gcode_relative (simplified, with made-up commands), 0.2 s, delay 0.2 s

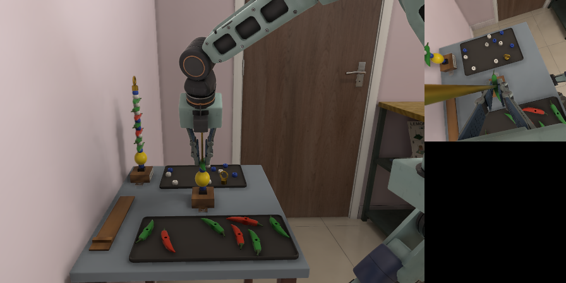R 543 -228 894, -4 -42 -91, -100 10 0, 14. Camera 598 501 1170, -10 -95 -30, -99 11 0

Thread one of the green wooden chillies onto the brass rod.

G91 G1 X0.2 Y-0.1 Z-0.5 A0.0 B0.0 C0.0 S9.2
